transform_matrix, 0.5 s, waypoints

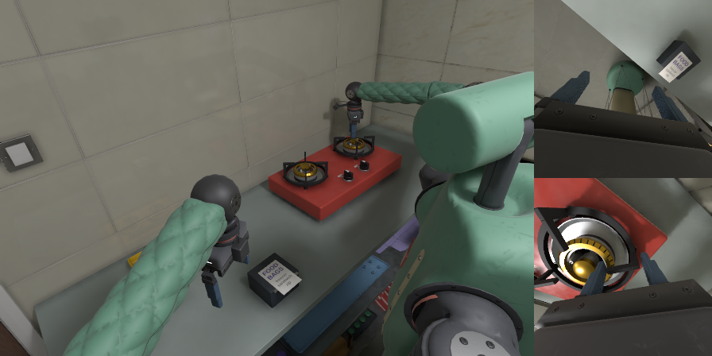R 452 -979 146, -1 0 -100, 33 -94 0, 60. L 486 146 319, 0 0 -100, 0 -100 0, 110. Base. Camera 193 521 863, 38 -75 -54, -91 -40 -7
right matrix: 0.944 0.330 -0.007 0.452 0.330 -0.944 0.002 -0.979 -0.006 -0.004 -1.000 0.146; gripper: 0.060
left matrix: 1.000 0.001 -0.002 0.486 0.001 -1.000 0.002 0.146 -0.002 -0.002 -1.000 0.319; gripper: 0.110
base: 0.000 0.000 0.000

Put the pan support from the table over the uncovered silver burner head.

right matrix: 0.944 0.330 -0.013 0.452 0.330 -0.944 0.009 -0.979 -0.009 -0.013 -1.000 0.166; gripper: 0.068
left matrix: 1.000 0.001 -0.002 0.486 0.001 -1.000 0.003 0.145 -0.002 -0.003 -1.000 0.319
